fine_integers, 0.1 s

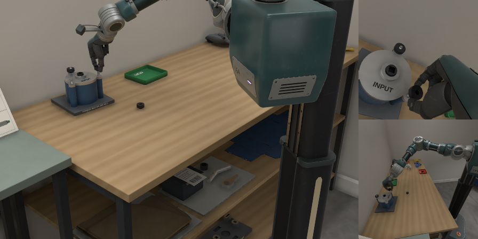R 383 -646 135, 0 -1 -100, 32 -95 0, 13, tips 15 27 124, 15 64 125, 7 45 62, -10 42 56, -22 42 51. Base. Camera 514 959 731, -23 -86 -45, -97 26 1
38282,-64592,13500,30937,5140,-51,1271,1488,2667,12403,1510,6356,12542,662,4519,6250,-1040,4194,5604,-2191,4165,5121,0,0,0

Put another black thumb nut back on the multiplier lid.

38300,-64599,13006,30944,5124,-43,0,1616,4099,12058,1711,4965,12128,659,4522,6243,-1060,4215,5565,-2132,4102,5138,11,4,4
